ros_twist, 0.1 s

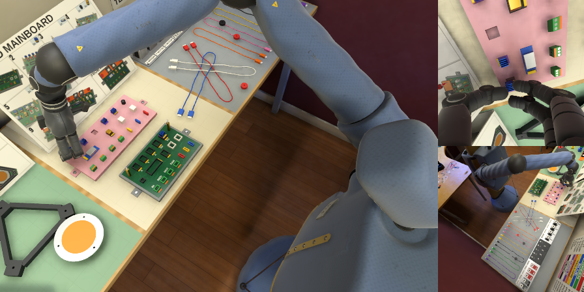R 856 188 775, 0 24 -97, -94 32 8, 3, tips 0 -16 159, 15 12 161, -15 6 159. Base. Camera 233 352 1618, 27 -44 -85, -83 -56 3

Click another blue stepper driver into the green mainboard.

twist: {linear: {x: -0.004, y: -0.003, z: -0.026}, angular: {x: -0.31, y: -0.43, z: -0.17}}
gripper: {position: 0.000}
thumb: {thumb_x: 0.000, thumb_y: 0.000, thumb_z: 0.000}
index: {index_x: 0.000, index_y: 0.000, index_z: 0.000}
middle: {middle_x: 0.000, middle_y: 0.000, middle_z: 0.000}
cmd_vel: {linear: {x: 0.000, y: 0.000}, angular: {z: 0.00}}
